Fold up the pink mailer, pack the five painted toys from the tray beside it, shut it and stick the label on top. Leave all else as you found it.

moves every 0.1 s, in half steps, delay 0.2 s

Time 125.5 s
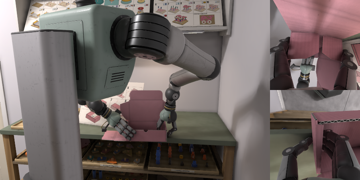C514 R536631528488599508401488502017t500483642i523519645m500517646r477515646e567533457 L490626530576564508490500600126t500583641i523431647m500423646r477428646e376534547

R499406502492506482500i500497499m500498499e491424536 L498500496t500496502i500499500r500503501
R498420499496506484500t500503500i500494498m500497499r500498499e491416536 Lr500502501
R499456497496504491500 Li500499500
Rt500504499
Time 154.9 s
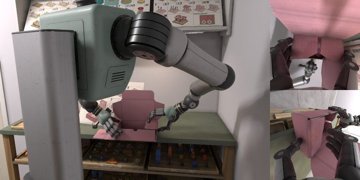C514 R522618527423560522438422495062t500457645i523537647m500536647r477536647e574540442 L475626535576565490514500599126t500588638i523434645m500434645r477434646e368523546

Rt500507500i500499500m500499500r500499500 Lt500499500r500499500
Ri500499500m500499500r500498500 L503498499t500500499i500498500m500498500r500497500
Rt500507500i500498500m500498500 Li500495501m500496501r500494500
Rt500507499i500497499m500497499r500497499 Lt500500499i500486498m500486497r500487497
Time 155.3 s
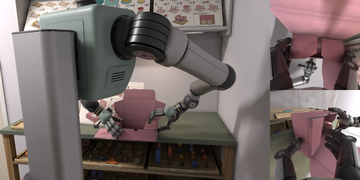C514 R522618527423560522438422495058t500459645i523535647m500534647r477534647e575540442 L476626536576564489514500599126t500590637i523432645m500431645r477431646e369524546

Rr500497499 L502498497t500498501m500486497r500489497
Rt500506499i500497500m500497500r500497500 Lt500496502i500494498m500489497r500495498
Rt500506499i500497500 Lt500494503
Rm500498500r500498500 Lt500495503i500504502m500506504r500506503
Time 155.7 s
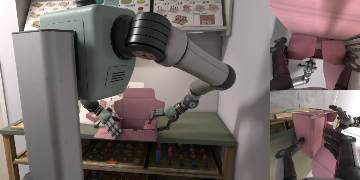C514 R522618527423560522438422495051t500463645i523532646m500532646r477531646e575540442 L476626536576564489514500599126t500591635i523419643m500415642r477418643e369524546

Rt500505500i500498500m500498500r500498500 L503498495t500492504i500508503m500517507r500510504
L504498493t500483509i500513505m500523509r500515506
R501502498501502498500 Lt500471512i500518506m500524508r500518506
R505506499500504496500 Lt500469511i500515504m500516504r500514504
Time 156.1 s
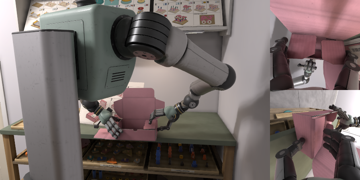C514 R522618527423560522438422495048t500464644i523530646m500529646r477529646e575540442 L476626536576564489514500599126t500586638i523427646m500424646r477427647e369524546

R507506500499504490500 Lt500472509i500513504m500514504r500514504
R506504501497506482500t500506499i500498500m500498500r500498500 Lm500513503
R499500502496506467500m500497500 Lt500478507m500511503r500513503
R491498499494508455500t500505500i500497500m500497500r500497500 Lt500485506i500509503m500508503r500509503
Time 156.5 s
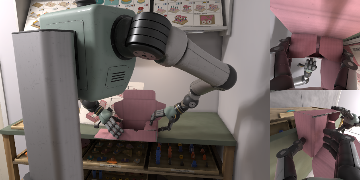C514 R524619528429567524431427498044t500467644i523529646m500529646r477528646e576539441 L477626536576564489514500599126t500579642i523432648m500429647r477430648e369524547

R488496500491510448500t500504500i500497500m500497500r500497500 Lt500492504i500506502m500503502r500505502
R488500500491510448500i500497500r500497500 Lt500497502i500503501m500501501r500502501
R488504500492508447500t500504500i500497500m500497500r500497500 Lt500499500i500502500m500501500r500501500
R488510500492508447500i500497500e463472569 Lt500500499i500501500m500500499r500501500
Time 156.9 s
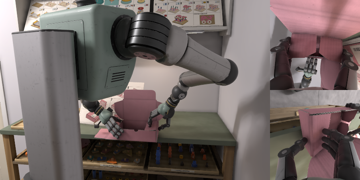C514 R523620528459588523410457507037t500471644i523527646m500525646r477525646e576534444 L477626536576564489514500599126t500582641i523431648m500428647r477429648e369524547

R490520501490508453500t500504500i500497500m500497500r500498500e450478575 Lt500501499i500499500r500500501
R492530502488508461500i500497500r500498500 Lt500501500i500498500m500499500r500499500
R495538504484504472500t500504499i500496500m500497500r500497500 Lt500501500i500498499
R496544502482502483500t500506499i500496500m500497500r500497500 Li500497499
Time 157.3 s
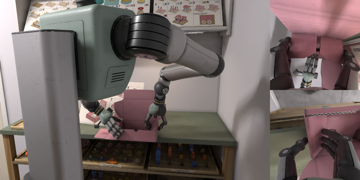C514 R521625529496599516401493515031t500473644i523524646m500522646r477522646e566530459 L477626536576564489514500599126t500585639i523429648m500426646r477426647e369524547

R498530499489502491500t500507499m500497500r500497500
Rt500508498i500497499m500496499r500496499
R499502495t500509498i500497500m500496499r500496499
Rt500509498i500495499m500496499r500496499 Lt500498501
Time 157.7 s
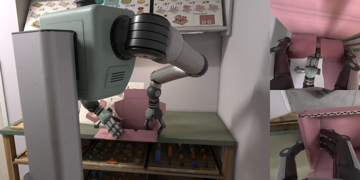C514 R522630530502600509401500517027t500475644i523521646m500520646r477519646e558531466 L477626536576564489514500599126t500587638i523427647m500425646r477426646e369524547

Lt500498501r500501500
Rt500505499i500498500m500498500r500498500
Rt500503499i500500501m500500501r500501500 Lt500497502m500502501r500502501
L502498497t500495503i500502500m500503501r500503501
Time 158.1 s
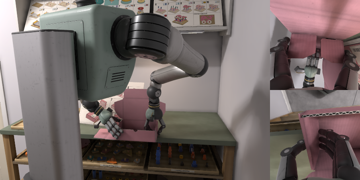C514 R522630530502600509401501517022t500478644i523517645m500517645r477517646e558531466 L476626536576564489514500599126t500587638i523426647m500425646r477426646e369524546

R498500496500498504500t500511497i500496499m500496499r500496499 Lt500486507i500507502m500507502r500507502
R500500496500498507500t500513496i500494498m500494498r500494499 L503498495t500475510i500513504m500512504r500512504
R503500495501500510500t500515495i500493497m500493497r500493498 L504498493t500467511i500516504m500516505r500517505
R500498496501500510500t500515495i500493498m500494498r500494498 L505500491i500515504r500516505
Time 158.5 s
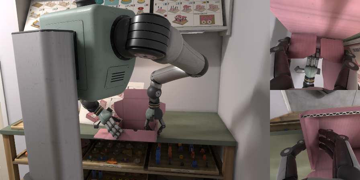C514 R522630530500600509401499516019t500479644i523516646m500515646r477515645e559531465 L476626536576564489514500599126t500581641i523431648m500428647r477429647e369524546

R500498496501498510500t500514495m500495499r500494499 Lt500468509i500519503m500518503r500520503
R498498496501498510500t500514495i500495499m500495499r500495499 Lt500473509i500517503m500515503r500517503
R498496496501500510500t500515495i500495499m500494499r500494499 Lt500479508i500514502m500510502r500513502
R499496497501500510500t500515494i500494499m500494499r500494498 Lt500484506i500510502m500506501r500510502
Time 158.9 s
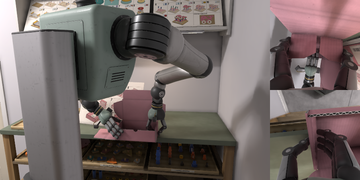C514 R523630529495599510401493516010t500484643i523512645m500511645r477511645e562532462 L476626536576564490514499599126t500580642i523432648m500431647r477431647e369524546

R499496497501498510500t500516494i500494499m500494499r500493498 Lt500489505i500508502m500503501r500507502
R498496496501498510500t500515493i500494498m500494498r500493497 Lt500493504i500506502m500501501r500505502
R498496496501500510500t500516493i500493497m500493497r500492497 Lt500495502i500504501m500500501r500504501
R500496496501500510500t500517493i500492497m500492497r500491497 Lt500496502i500503501r500503501
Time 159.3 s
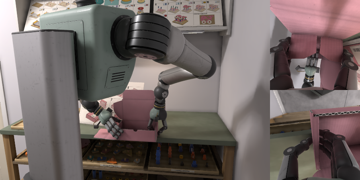C514 R524630529489599511402487515005t500487642i523509645m500509645r477509645e564532459 L476626535576564490514499599126t500583641i523432648m500430646r477430646e369524546

Rt500518492 Lm500501500r500504501
Ri500491497m500491497r500490496 Lt500496502
R498498499501500503500t500519491i500489496m500489496r500488495 Lr500503501
Rt500520490 Lt500496502i500502500
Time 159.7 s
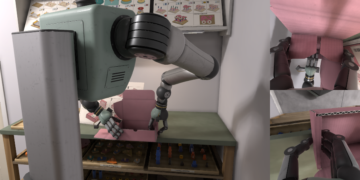C514 R524629528485598511403484515004t500488643i523509645m500509645r477509645e566533458 L476626535576564489514500599126t500584640i523432648m500429646r477430646e369524546

Lt500497502i500501500r500502501
Rt500522489i500489495m500488495r500487494 Li500500499r500501501
Lt500497502i500499500
R497498501502496501500t500523488i500488494r500486493 L503498495500498500500i500501500
R497498505502492501500 L502496492500494500500t500495502i500500501r500504501
R498498508499492502500 L502496489500492500500t500493503i500501500m500502500r500505501
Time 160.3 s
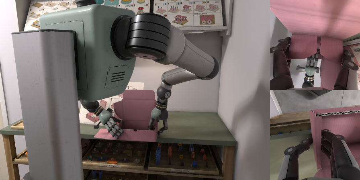C514 R524630528485598511403483515003t500487643i523509645m500508646r477508645e566533458 L477626535576564490514500599126t500584640i523431647m500429646r477429647e369524546

R498498508499492502500 L502498489500492500500r500505501
R498498508502490501500 L501498491500492500500t500495503m500502501r500503501
R498498508502490501500 L503498490500492500500t500497502i500502501m500500501r500502501
R498502503500494500500 L502498492t500498502i500501501
